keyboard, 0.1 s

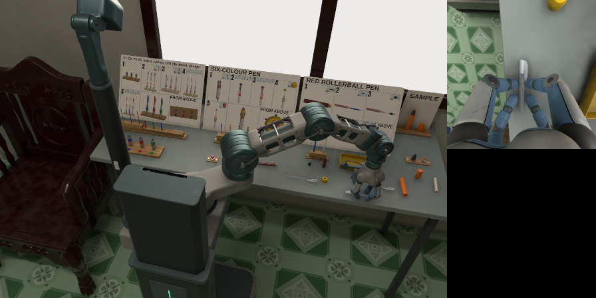R 542 1163 1007, 0 100 0, 85 0 53, 28, tips 0 -23 157, 24 0 157, 0 24 157, -24 0 157. Base. Camera 1181, 0 68 74, 100 1 0

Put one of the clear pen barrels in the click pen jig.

> x9
